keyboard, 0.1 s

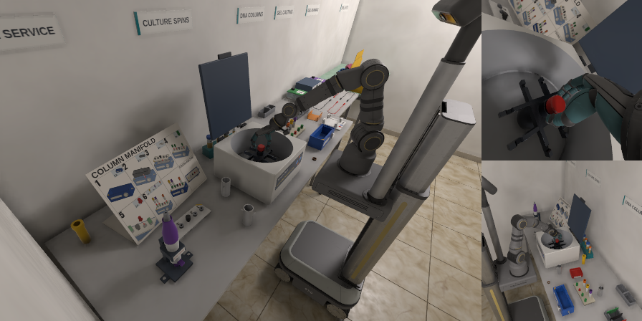R 127 594 902, 0 100 -2, -99 0 13, 43, tips 12 11 105, 18 67 106, 4 67 106. Base. Camera 1517, 3 60 80, 100 -5 0

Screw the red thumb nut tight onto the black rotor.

> a1 s1 q8
